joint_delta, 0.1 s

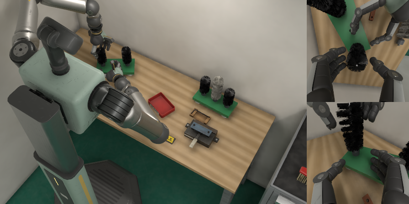R joints 22 20 -66 98 -8 -20 120, 475 179 68, 44 81 -38, 88 -47 1, 63, tips 0 -41 145, 23 40 146, 0 40 147, -23 40 146. L joints 103 43 -114 110 -73 3 160, 494 232 156, 0 1 -100, -100 -9 0, 61, tips 0 40 145, 23 -38 147, 0 -39 147, -23 -38 146. Torso joints 786. Base. Camera -534 -845 1696, 47 34 -81, 55 -83 -3

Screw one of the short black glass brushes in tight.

R499500501495494501507501t500499500i500500500m500501500r500500500 L499499501497499501506501t500500500i500500500m500500500r500500500 B500500500
